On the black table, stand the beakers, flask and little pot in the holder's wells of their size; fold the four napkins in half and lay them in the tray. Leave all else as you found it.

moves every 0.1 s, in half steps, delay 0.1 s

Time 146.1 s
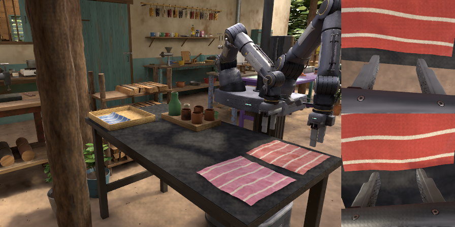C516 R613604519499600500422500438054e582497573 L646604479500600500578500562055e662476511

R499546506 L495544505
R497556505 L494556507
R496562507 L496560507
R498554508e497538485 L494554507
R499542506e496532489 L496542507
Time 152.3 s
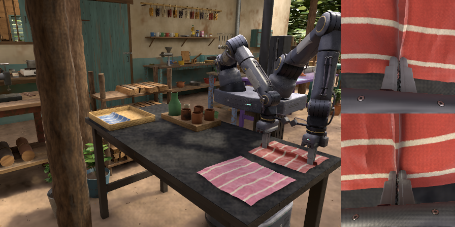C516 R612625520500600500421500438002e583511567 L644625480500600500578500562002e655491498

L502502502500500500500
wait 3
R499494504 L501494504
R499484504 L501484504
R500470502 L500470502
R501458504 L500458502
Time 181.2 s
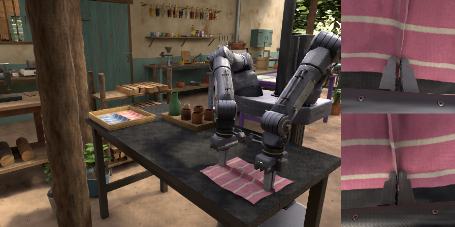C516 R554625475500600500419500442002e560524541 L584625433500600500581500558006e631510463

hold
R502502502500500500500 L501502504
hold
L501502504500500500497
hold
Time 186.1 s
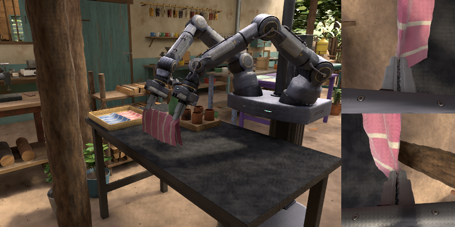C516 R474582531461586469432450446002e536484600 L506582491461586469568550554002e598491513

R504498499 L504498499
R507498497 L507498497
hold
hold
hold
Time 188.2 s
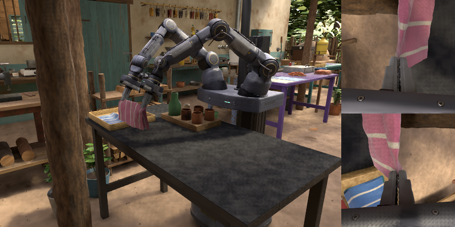C516 R431582585461586469432450446002e493484653 L464582544461586468568550554002e555491567

B499454500
B499464500
B499475500
B500486500
B499493500
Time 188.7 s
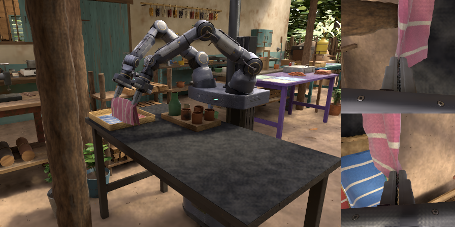C516 R421582598461586469432450446002e482484667 L453582558461586468567550554002e544491581

B496491500
B491480500
L500496508 B485467500
B481457499
B477449499
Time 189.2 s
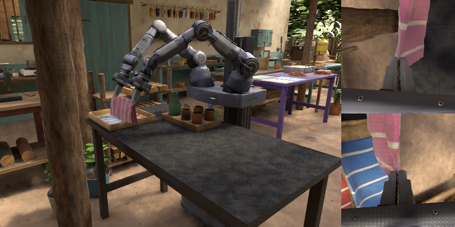C516 R417582611461587469432450446002e478484681 L449582571461587469568550554002e540491595

B475444499
B474442500
R502498500 B475443500
B476447499
B478452499
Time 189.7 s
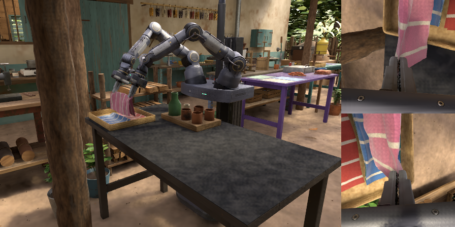C516 R408582644461586469432450446002e469484713 L440582604461586469568550554002e531491627

B482460499
B486469500
B492481500
hold
hold
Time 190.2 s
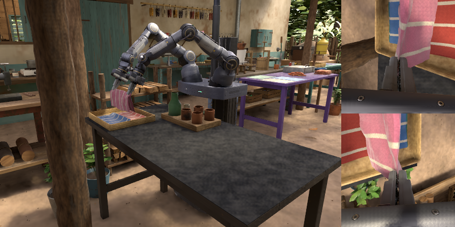C516 R404582657461586469432450446002e465485727 L436581617461586468567550554002e527491640

hold
hold
hold
hold
hold
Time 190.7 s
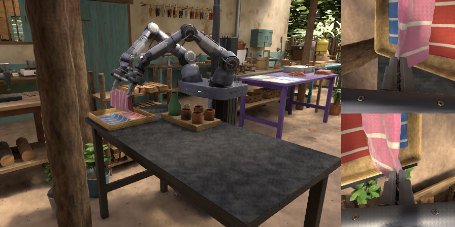C516 R404581658460586469432450446002e465485727 L436581617461586469568550554002e527491641

B500500500
hold
hold
hold
hold
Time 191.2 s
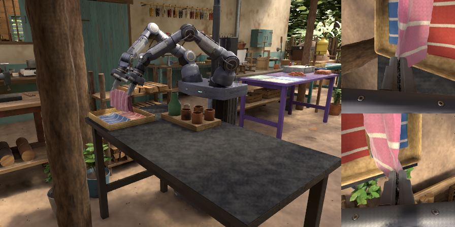C516 R404582658461586469432450446002e465485727 L436581617461586469568550554002e526491641

hold
R498508498 L498508498
R497520493 L497520493
R496534489 L497534487
R495540485 L495540485
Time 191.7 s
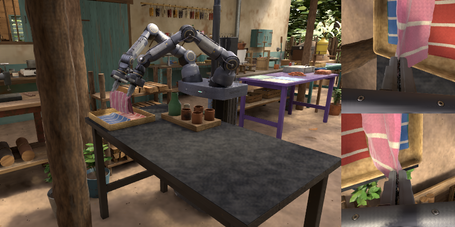C516 R404586656461587469432450446002e463487725 L436586616461587469568550554002e525494640

R497544487 L497542487
R499540494 L500540492
R507532504 L506532501
R514526511 L514526511
R519520516 L518520518
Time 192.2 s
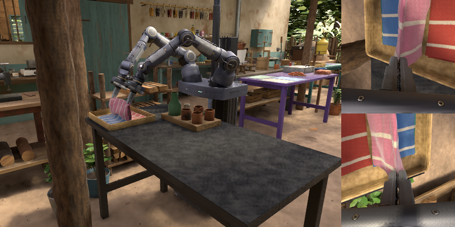C516 R405595655460586469432450446002e462492719 L437595614461586469568550554002e523499639

R522518519 L522516521
R522516521 L522514519
R522518519 L522516519
R520516519 L521518517
R520518519 L520518519500500498500
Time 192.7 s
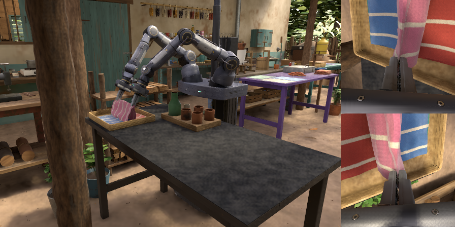C516 R410600659461586469432450446002e465489716 L443600619461586469568550554002e522496644

R518518518500500498500 L520518519
R521520517 L520520519500500498500
R520522519502500498500 L520520519500500498500
R519520516502500498500 L521520517502500498500
R520522519 L520522519502500498500
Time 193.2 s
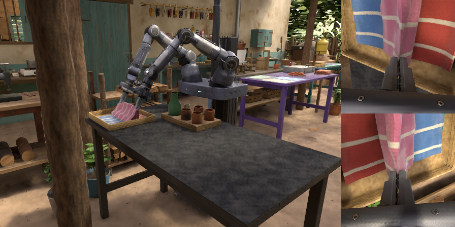C516 R416606664462587470432451446002e468488710 L448605623462587470568549555002e522496648

R518520518500500498500 L518520518501500496500
R519520516503500497500 L517520516
R517522516 L517522516502500498500
R517524514 L517522516502500498500
R513522513500500498500 L515520514
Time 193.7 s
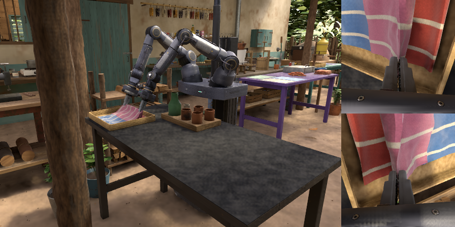C516 R421611667463588471431453445002e471489703 L453611627464589471569546555002e521497652

R513522513 L514522511500500498500
R513522515502500498500 L513522513500500498500
R514520511502500498500 L514520511500500498500
R512518511 L512518511500500498500
R508514510500500498500 L508514510502500498500
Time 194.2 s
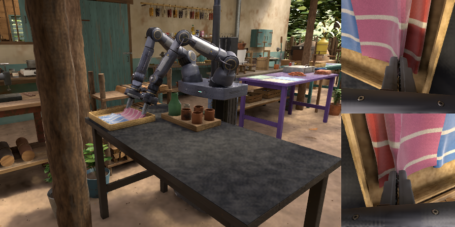C516 R424617670465589472430455444002e472492698 L457617630465590472570545556002e519499655

R507510508 L507510508
hold
hold
L500500502
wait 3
R497502503 L497500503
L495502505
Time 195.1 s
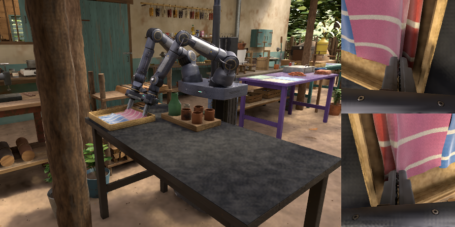C516 R425618671466590473430456444002e472493697 L457618631466590473570544556002e519500655

R497502503
hold
hold
R500500502500500500512 L500498502500500500512
hold
hold
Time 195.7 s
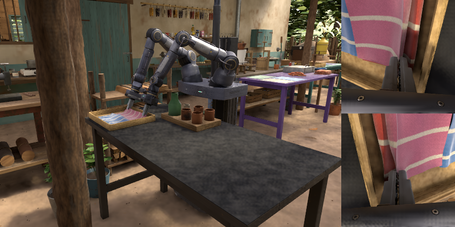C516 R425618671466590473430456444002e472493698 L457618631466590473570544556009e519500655

hold
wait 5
R501498504 L502498502
R505494505500500500503 L505494505498500500503
R508486508 L508486508
R510480510500500500507 L510480510500500500507
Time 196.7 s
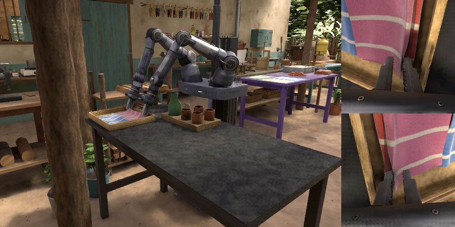C516 R425617672466590473430456444014e473492698 L458617631466590472570544556014e519498657

R512470511500500498500 L512470511502500498500
R512460511503500495516 L510458512503500495516
R503454505506500491500 L503452505506500491500
R490450498508500490500e457484622 L493450496508500490500
R481448492508500490521e468496599 L486450491509500488521
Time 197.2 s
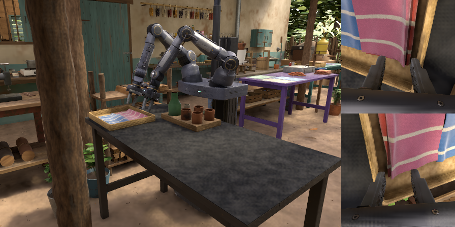C516 R427608674469592476428461443037e468484718 L459607633470592476572539557037e525491648

R477444483509498486500e476506571 L479446485511500486500
R468438477512500482525e480512545 L468438477514500485525
R463436471514500483500e484516519 L459436471514500483500
R463440471514500483512 L459438471512500482512
R470450477509500486500 L470452477511500486500
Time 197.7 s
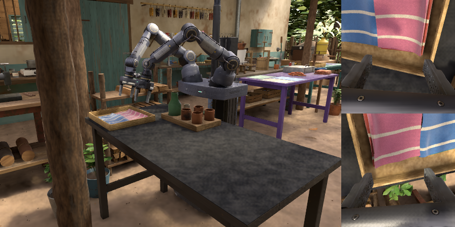C516 R420591667482598487424478439083e463487728 L452591627483598486576522561083e528494633

R481464485506500489500 L479464485508500492500
R487478493 L487478493503500495500
R494492499502500498500
R500500502
L500500502500500500500
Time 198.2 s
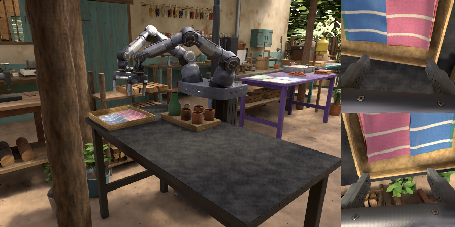C516 R416584664489599491423486438084e462489726 L448584624489599491578514562084e526497631

hold
R500500502500500500503 L500500502500500500503
R503492505 L503492505
R508480510500500498510 L508480508500500498510
R513462515503500495500 L515462514503500495500
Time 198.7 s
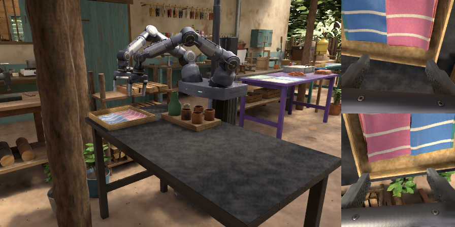C516 R416583664489599492422486438093e462488726 L448583624489599492578514562093e527496631

R518448520506500493508 L522446519506500493508
R525434524506500493500 L528434523506500493500
R530426531506500491508 L534426524506500491508
R535428536506500489500 L539428529506500489500
R540434542508500492500 L546434535508500490500
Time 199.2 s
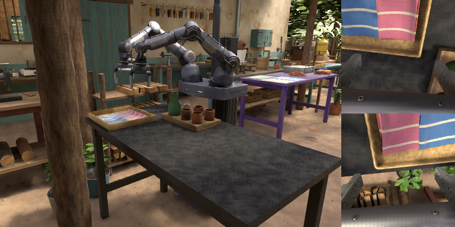C516 R422567671496600497422495438110e469479732 L455567629496600497578505562110e533486632

R549444546506500493500 L555444537506500493500
R554456551 L565454539
R559470556 L571468542
R561480559 L572480545
R563486559 L574486545
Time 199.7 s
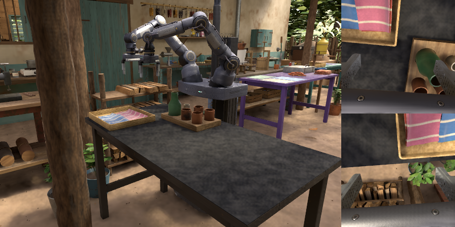C516 R436555683500600500422499438110e481468744 L472555639500600500578500562110e548472633

R563490559 L574488545
R561490557 L573490543
R563490557 L573490543
R558490554 L567490541
R549492546 L558490535
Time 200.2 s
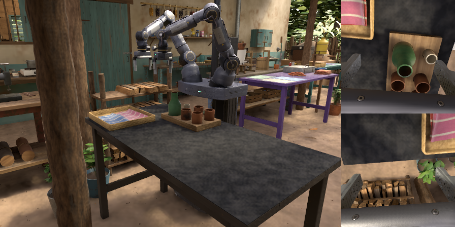C516 R454552698499600499422499438110e498459756 L492552650499600500578501562110e563462635

R537494537 L545492528
R525496526 L531496519
R513500515 L516498512
L505500505
R500500502
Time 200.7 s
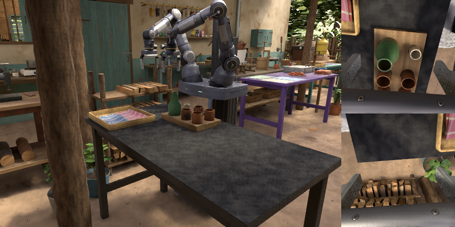C516 R462551706500600499422499438110e505457760 L501551656500600500578501562110e569459637

hold
hold
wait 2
R496502499 L496500499
hold
L496502501
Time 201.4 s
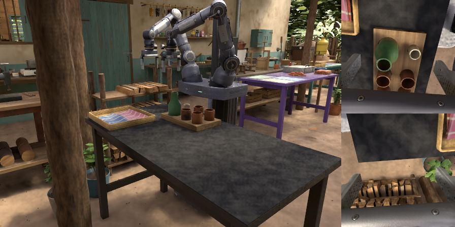C516 R461551705500600500422500438110e505457760 L501551655500600500578500562110e569460636

hold
hold
hold
hold
hold
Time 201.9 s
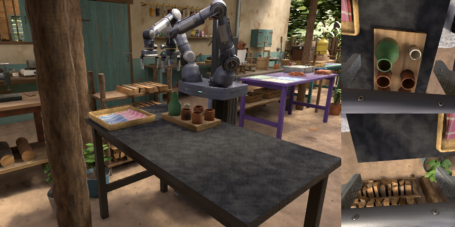C516 R461551705500600500422500438110e505457760 L501551655500600500578500562110e569460636

hold
hold
hold
hold
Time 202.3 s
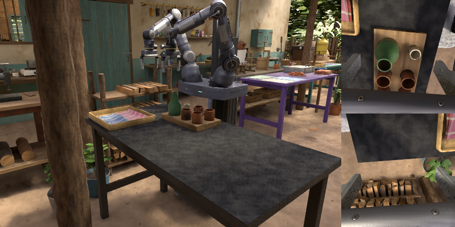C516 R461551705500600500422500438110e505457760 L501551655500600500578500562110e569460636

hold
hold
hold
R498502502
done
